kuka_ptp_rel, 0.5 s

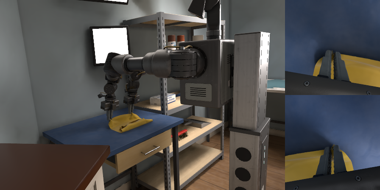R joints 93 -3 -120 55 -61 8 -22, 673 -71 833, 22 -2 -98, -10 -99 0, 7. L joints 93 2 -120 54 -59 10 -39, 692 111 834, 21 -2 -98, -10 -99 0, 7. Torso joints 697. Base. Camera -339 987 1234, 63 -75 -19, -77 -63 -6

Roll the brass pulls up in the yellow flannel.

R: PTP_REL {A1 4.93, A2 5.92, A3 6.04, A4 20.70, A5 -5.02, A6 -7.11, A7 11.56}
R: GRIP(5.2)
L: PTP_REL {A1 5.14, A2 8.49, A3 5.59, A4 23.09, A5 -4.40, A6 -8.59, A7 10.87}
L: GRIP(6.3)
